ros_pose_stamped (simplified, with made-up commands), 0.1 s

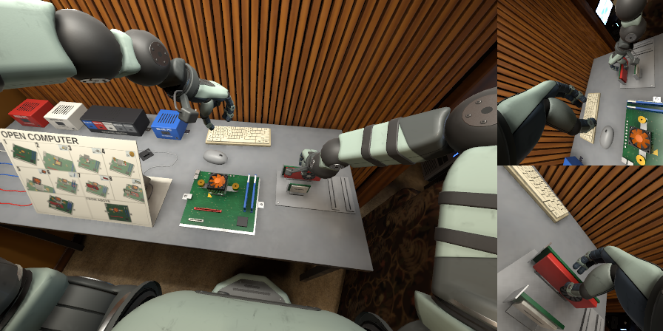R 545 -137 79, 7 0 -100, 100 1 7, 26, tips 13 19 105, 20 58 106, 5 58 105, -8 34 56. L 464 120 342, 4 0 -100, -78 63 -4, 32, tips 13 -17 104, 20 -62 105, 5 -62 105, -8 -34 55. Base. Head 7 54. Camera 127 9 651, 58 7 -81, 12 -99 0
right_pose: {position: {x: 0.5446, y: -0.1369, z: 0.0787}, orientation: {x: 0.705, y: 0.709, z: 0.024, w: 0.024}}
right_gripper: {position: 0.0262}
right_thumb: {thumb_x: 0.0131, thumb_y: 0.0194, thumb_z: 0.1046}
right_index: {index_x: 0.0197, index_y: 0.0582, index_z: 0.1055}
right_middle: {middle_x: 0.0054, middle_y: 0.0582, middle_z: 0.1053}
right_ring: {ring_x: -0.0084, ring_y: 0.0340, ring_z: 0.0556}
left_pose: {position: {x: 0.4643, y: 0.1203, z: 0.3420}, orientation: {x: -0.433, y: 0.901, z: -0.011, w: 0.019}}
left_gripper: {position: 0.0322}
left_thumb: {thumb_x: 0.0129, thumb_y: -0.0169, thumb_z: 0.1043}
left_index: {index_x: 0.0198, index_y: -0.0616, index_z: 0.1053}
left_middle: {middle_x: 0.0050, middle_y: -0.0618, middle_z: 0.1054}
left_ring: {ring_x: -0.0081, ring_y: -0.0337, ring_z: 0.0552}
base: {forward: 0.0000, left: 0.0000, turn_left: 0.000}
head: {pan: 0.121, tilt: 0.949}

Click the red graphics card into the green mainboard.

right_pose: {position: {x: 0.5448, y: -0.1368, z: 0.0691}, orientation: {x: 0.706, y: 0.707, z: 0.024, w: 0.024}}
right_gripper: {position: 0.0177}
right_thumb: {thumb_x: 0.0131, thumb_y: 0.0233, thumb_z: 0.1046}
right_index: {index_x: 0.0198, index_y: 0.0522, index_z: 0.1055}
right_middle: {middle_x: 0.0054, middle_y: 0.0532, middle_z: 0.1053}
right_ring: {ring_x: -0.0084, ring_y: 0.0342, ring_z: 0.0553}
left_pose: {position: {x: 0.4640, y: 0.1201, z: 0.3421}, orientation: {x: -0.433, y: 0.901, z: -0.011, w: 0.019}}
left_gripper: {position: 0.0321}
left_thumb: {thumb_x: 0.0129, thumb_y: -0.0172, thumb_z: 0.1043}
left_index: {index_x: 0.0201, index_y: -0.0622, index_z: 0.1052}
left_middle: {middle_x: 0.0044, middle_y: -0.0624, middle_z: 0.1049}
left_ring: {ring_x: -0.0082, ring_y: -0.0336, ring_z: 0.0553}
